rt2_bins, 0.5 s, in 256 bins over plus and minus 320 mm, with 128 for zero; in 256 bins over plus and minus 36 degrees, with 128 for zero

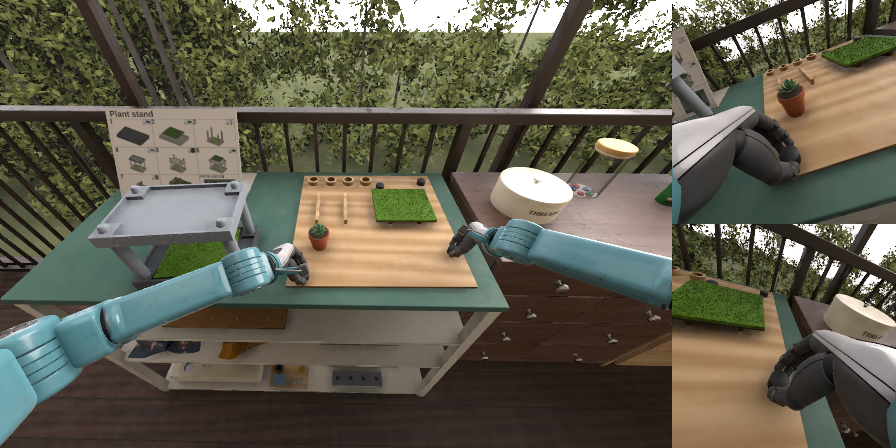R 600 -327 26, 19 32 -93, 86 -50 0, 24, tips 15 28 124, 24 66 125, 7 67 125. L 516 86 26, 7 -37 -93, -99 -17 0, 22, tips 15 -30 124, 24 -67 126, 6 -67 125. Base. Head 0 44. Camera 140 0 558, 72 0 -69, 0 -100 0

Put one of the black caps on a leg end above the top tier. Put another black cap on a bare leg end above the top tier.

0 128 129 135 128 128 129 232 128 128 128 128 128 128 128 128 128 129 128 135 128 128 128 235 128 129 128 128 127 128 128 127 128 128 128 128 128 128
